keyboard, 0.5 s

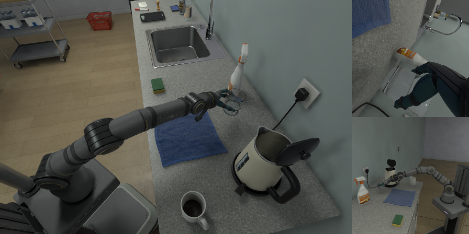R 218 565 516, 88 46 -10, 11 1 99, 68, tips 13 2 105, 18 82 106, 4 83 106. Camera 700, -3 78 62, 100 4 0

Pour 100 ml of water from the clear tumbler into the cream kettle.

> d13 r85 s51 e10 x15
